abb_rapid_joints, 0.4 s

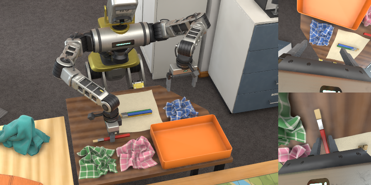R joints 106 24 -112 65 -70 82 -53, 561 -170 816, 0 0 -100, -100 1 0, 26. L joints 129 25 -115 69 -55 97 -142, 503 168 995, 0 0 -100, 0 -100 0, 110. Torso joints 234. Base. Camera 1727 -407 2164, -71 22 -67, 28 96 2
T_ROB_R: MoveAbsJ [105.7,24.1,-112.1,65.2,-70.4,82.4,-52.5], vmax, fine, tool0;
T_ROB_R: g_MoveTo 26.1;
T_ROB_L: MoveAbsJ [129.4,25.1,-115.3,69.4,-55.0,97.0,-141.5], vmax, fine, tool0;
T_ROB_L: g_MoveTo 110.0;
Set_torso [234.2];
Set_base [0.0,0.0,0.0];

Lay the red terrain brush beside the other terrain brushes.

T_ROB_R: g_MoveTo 19.2;
Set_base [-0.1,0.0,0.0];
